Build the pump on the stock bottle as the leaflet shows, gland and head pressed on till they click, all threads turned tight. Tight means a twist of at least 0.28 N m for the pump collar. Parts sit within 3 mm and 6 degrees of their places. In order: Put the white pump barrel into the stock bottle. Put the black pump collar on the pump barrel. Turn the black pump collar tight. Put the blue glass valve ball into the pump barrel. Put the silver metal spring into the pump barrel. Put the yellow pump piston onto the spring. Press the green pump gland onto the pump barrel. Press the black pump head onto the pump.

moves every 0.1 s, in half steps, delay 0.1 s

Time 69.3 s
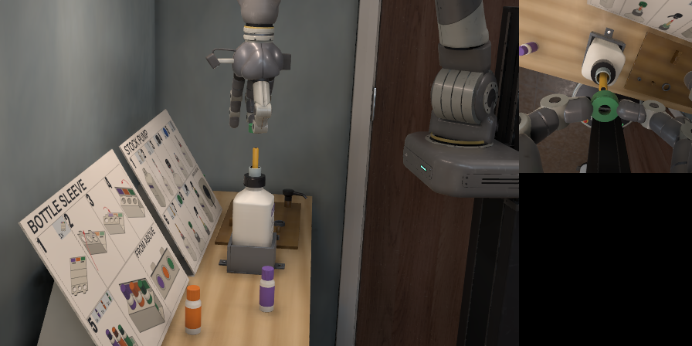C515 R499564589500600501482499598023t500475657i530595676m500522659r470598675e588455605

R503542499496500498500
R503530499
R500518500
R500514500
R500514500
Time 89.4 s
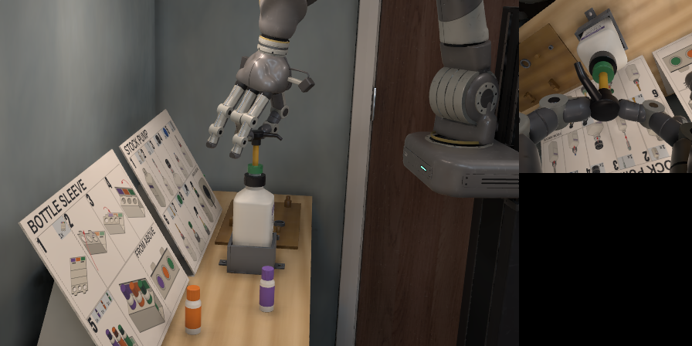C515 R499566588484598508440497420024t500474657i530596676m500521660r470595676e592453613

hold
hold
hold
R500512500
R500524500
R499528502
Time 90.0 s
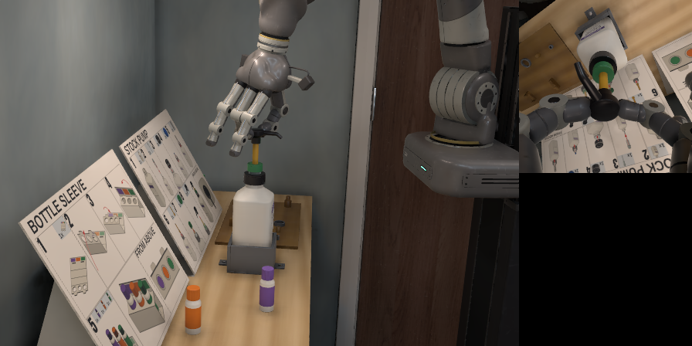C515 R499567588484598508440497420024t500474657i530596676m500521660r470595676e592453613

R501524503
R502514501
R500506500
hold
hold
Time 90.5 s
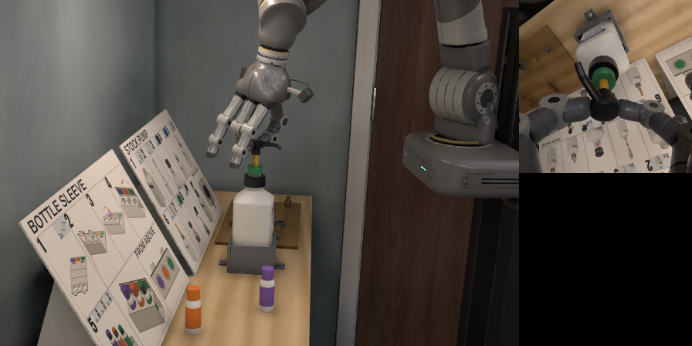C515 R499572588484598508440497420024t500474657i530596676m500521660r470595676e590453612

Rt500513494i500499501m500478488
Rt500505498i500499500m500492497
R500500500t500499500i500500499m500500501
R500496500t500498500i500501500m500501500
R500482500t500497500i500501500m500502500
R502462501t500496500m500503499
R507438503t500490500i500513493m500511499r500515492
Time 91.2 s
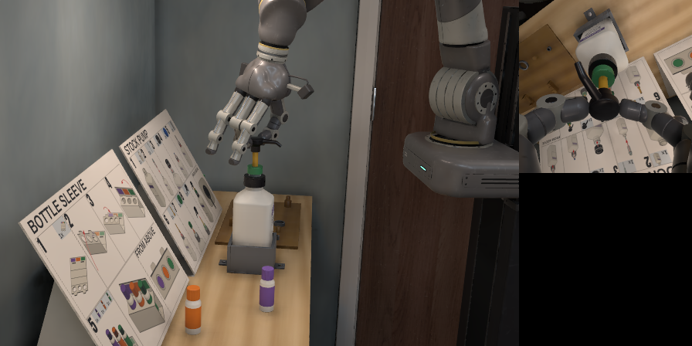C515 R499569588484598508440497420030t500471657i530596676m500524660r470595676e590453612

R517420506t500492501i500517490r500517491
R542414513t500496500i500520487m500507500r500517490
R566420520t500499500i500516489r500516489
R561440520i500511491r500513490
R541462512i500507494r500509492
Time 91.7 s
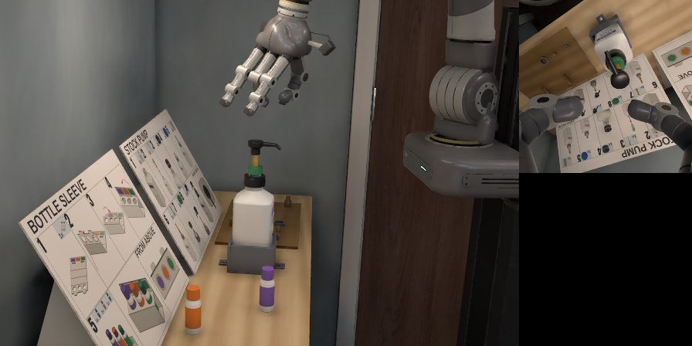C515 R510548591483598507440495420047t500464657i530620661m500534660r470618663e606450622

R518484504r500505496
Ri500503497
Ri500503497
Ri500503497
Ri500503497
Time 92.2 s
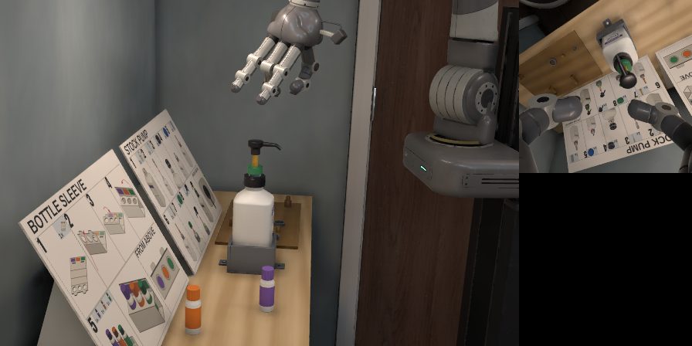C515 R513545592484598508440496420047t500464657i530619662m500534660r470625657e611450626

Ri500506494
hold
hold
hold
hold
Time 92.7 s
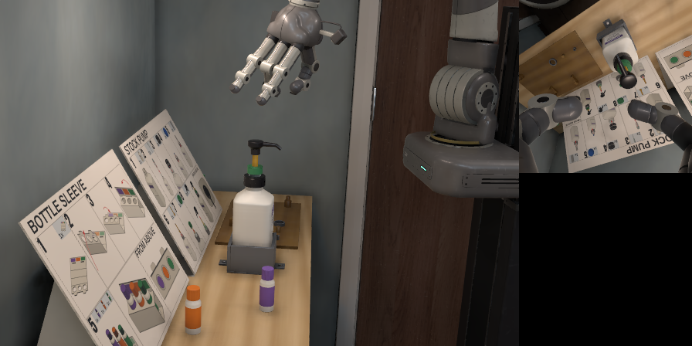C515 R513545592484598508440497420047t500464657i530619662m500534660r470625657e611450625

hold
hold
hold
hold
hold
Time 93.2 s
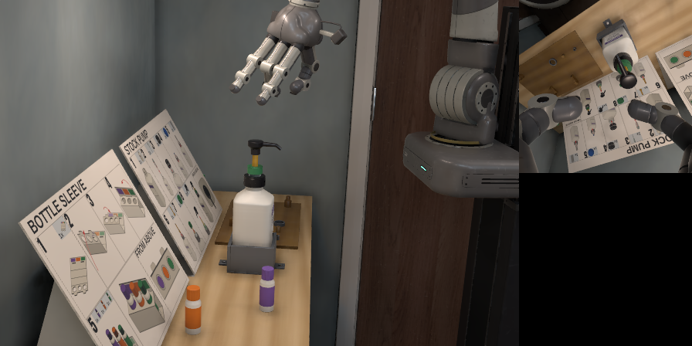C515 R513545592484598508440497420047t500464657i530619662m500534660r470625657e611450625

done
